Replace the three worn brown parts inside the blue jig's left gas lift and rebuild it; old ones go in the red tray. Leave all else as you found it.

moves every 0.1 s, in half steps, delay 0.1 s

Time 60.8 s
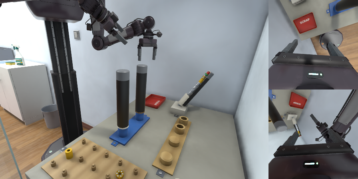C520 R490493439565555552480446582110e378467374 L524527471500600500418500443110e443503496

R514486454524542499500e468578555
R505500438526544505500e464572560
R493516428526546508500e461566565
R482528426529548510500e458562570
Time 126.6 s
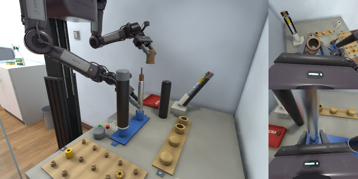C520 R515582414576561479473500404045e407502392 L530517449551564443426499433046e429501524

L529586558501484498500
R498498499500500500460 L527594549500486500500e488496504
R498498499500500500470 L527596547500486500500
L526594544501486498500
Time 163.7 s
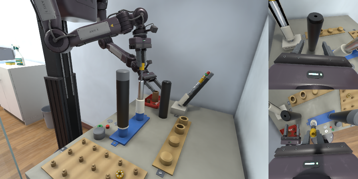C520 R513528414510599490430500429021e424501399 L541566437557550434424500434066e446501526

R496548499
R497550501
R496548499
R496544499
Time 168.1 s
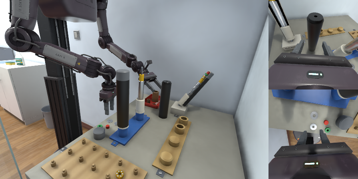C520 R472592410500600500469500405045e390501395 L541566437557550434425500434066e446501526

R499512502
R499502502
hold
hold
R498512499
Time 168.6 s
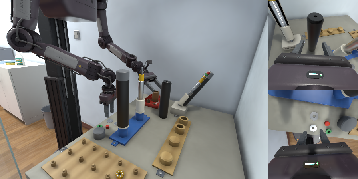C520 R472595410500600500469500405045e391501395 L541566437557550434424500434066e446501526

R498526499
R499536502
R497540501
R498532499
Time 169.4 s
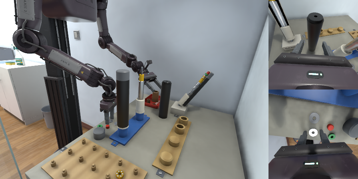C520 R471605410500600500469500405045e396502395 L541566437557550434425500434066e446501526

R498500499500500500460
R498500499500500500460
R498500499500500500460
hold
R498500499500500500460
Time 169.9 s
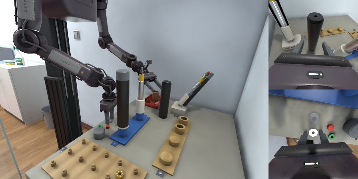C520 R472605410500600500469500405035e396502395 L541566437557550434424500434066e446501526

R499500502500500500490
R499500502500500500490
R499500502500500500490
hold
hold
R498500499
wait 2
R497486501
R497466501
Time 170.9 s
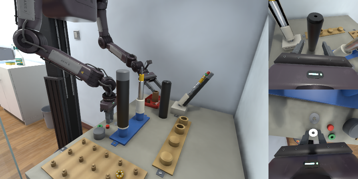C520 R472605410500600500469500405031e397502395 L541566437557550434424500434066e446501526

R500438500499502497500
R503416499499504497500
R508400498498510496500
R511394498496516492500
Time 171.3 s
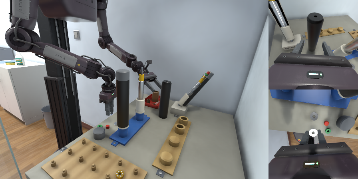C520 R472590410502600500466500406031e390501395 L541566437557550434424500434066e446501526

R514392497495520489500
R514392497495522489500
R515392496494522491500
R517392497494522491500
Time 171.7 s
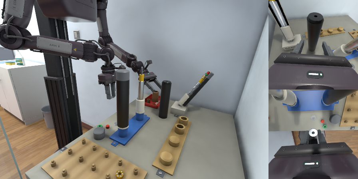C520 R475566409509600495452500412031e383499393 L541566437557550434424500434066e446501526

R518392495494522491500
R517392497494522491500e523502470
R520394499494522491500
R527400499496522495500
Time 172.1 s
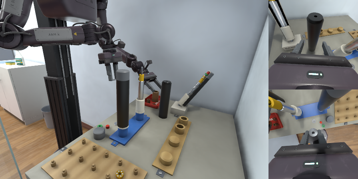C520 R479541409515598489438500421031e386498386 L541566437557550434424500434066e446501526

R550418505502520501500
R576438512506518506500
R593464516509516511500
R599482518516512513500
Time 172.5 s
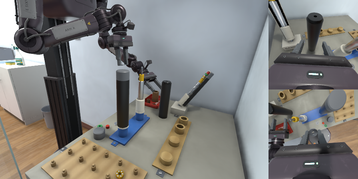C520 R493525410511599489427500432031e403502390 L541566437557550435425500434066e446502526

R589490518516508513500
R571496516513506509500
R544504510509504504500
R519512503504502501500
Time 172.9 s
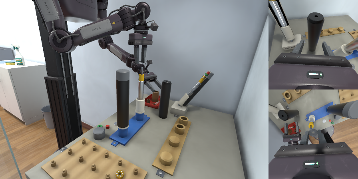C520 R512524414500600499423500437031e426501402 L541566437557550434425500434066e446501526

R506510499500502500500
hold
hold
hold
R497504498
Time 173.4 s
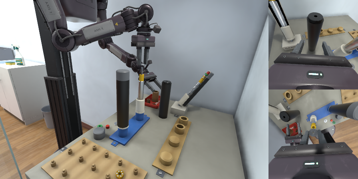C520 R513526414500600500422500437031e428500404 L541566437557550434424500434066e446501526

R495510497
R495512497
R497514498
R497520501
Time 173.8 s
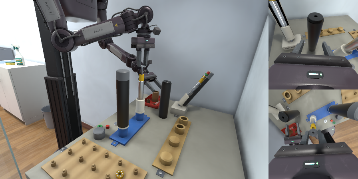C520 R513528414500600500422500437031e427500404 L541566437557550434424500434066e446501526

R497526501
R498532499
R498534499
R497528501
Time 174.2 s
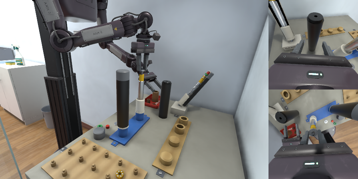C520 R513533414500600500422500437031e426501404 L541566437557550434424500434066e446501526

R497518501
hold
R497502498
hold
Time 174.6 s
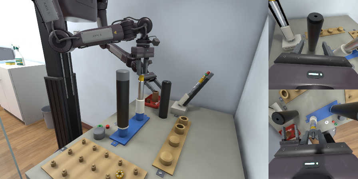C520 R513538414500600500422500437031e425501404 L541566437557550434424500434066e446501526

hold
R497502501500500500514
hold
hold
hold
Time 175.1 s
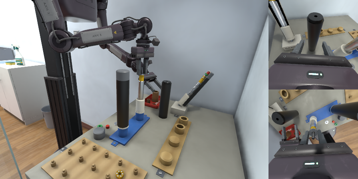C520 R513538414500600500422500437031e425501404 L541566437557550434424500434066e446501526

R498500499
hold
R497496501
R497484501
R498468499
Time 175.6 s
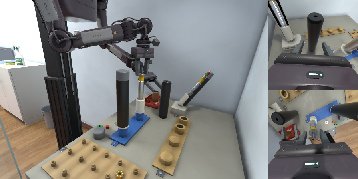C520 R513538414500600500422500437045e425501404 L541566437557550434424500434066e446502526

R498448499
R498438499
R497458501e513496509
Re505498518
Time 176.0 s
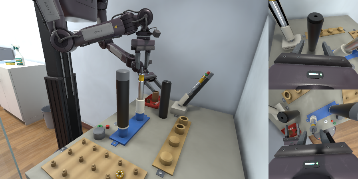C520 R513528414500600500422500437045e427500404 L541566437557550434424500434066e446501526

R497498501500500500495
R491486489
R483468474498500499500
R469472453495498497500
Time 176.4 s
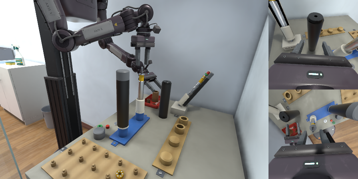C520 R513525413500600500422500437045e427500406 L541566437557550434424500434066e446501526

R454488428492498494500
R445496413493498493500
R441496408493498493500
R441496408490498493500
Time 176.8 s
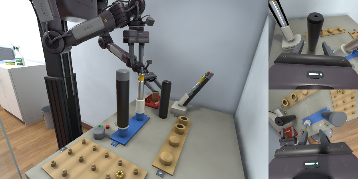C520 R504521399504600495423501436040e418502401 L541566437557550434424500434066e446501526

R445498410490500493500e445504492
R445498410490500493500e448502502
R445496410490498493500
R447504409492496494500
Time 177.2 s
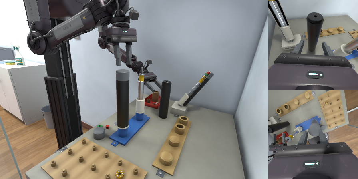C520 R492521378510599489423501436040e405503399 L541566437557550434424500434066e446502526

R455514410493496496500
R470536415497492498500e503500528
R490560426501486503500e533502534
R507578440504484505500e547502512
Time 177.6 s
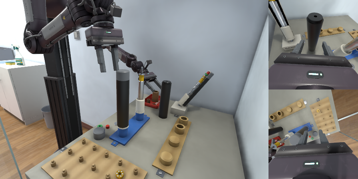C520 R483525358514598485426501432040e400503405 L541566437557550434424500434066e446502526

R519588450507482507500
R523590455507482507500
R523588455506482509500
R520588456506480509500
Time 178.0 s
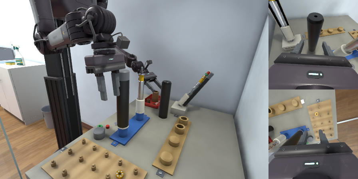C520 R486544345511599492436500423040e410503404 L541566437557550434424500434066e446502526

R520588456506480509500
R522590457506482509500
R521590458506484509500
R516584470503486507500
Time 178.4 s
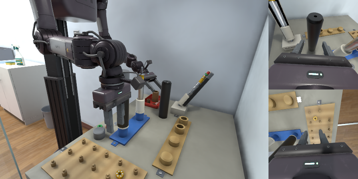C520 R490561336505600497447500415040e418501391 L541566437557550435425500434066e446502526

R509576482501492503500
R503556492
R498534499500498500500
R498516503
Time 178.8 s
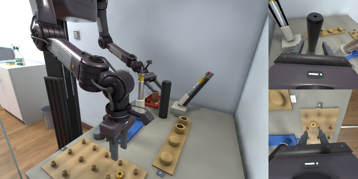C520 R494581329500600500454500411040e425498381 L541566437557550435424500434066e446502526

hold
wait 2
R499498502
R499500502 L499500502
R499512502e503510495 L499512502e504512498
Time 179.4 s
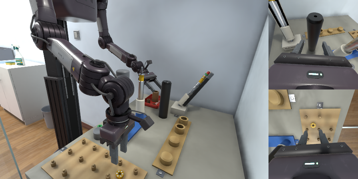C520 R494583330500600500455500411040e425497380 L541566437557550435424500434066e446502526

R499526502e503526495 L499526502e504530498
R499534502e504538498 L499536502e504540498
R499530502e503534499 L499532502e504536498
R498518503e503520499 L499518502e504522498
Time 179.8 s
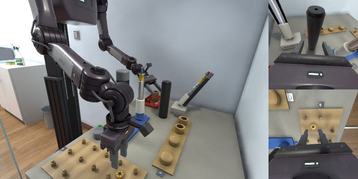C520 R494589330500600500455500411040e426502380 L541572437557550435424500434066e446507526

Le502506497
R499498502
hold
hold
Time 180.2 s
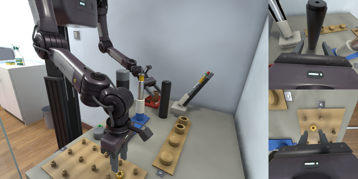C520 R494592330500600500455500411040e426505380 L541574437557550434425500434066e446510526

hold
R499502502500504500500
R499510502499508502500
R498522503499512502500
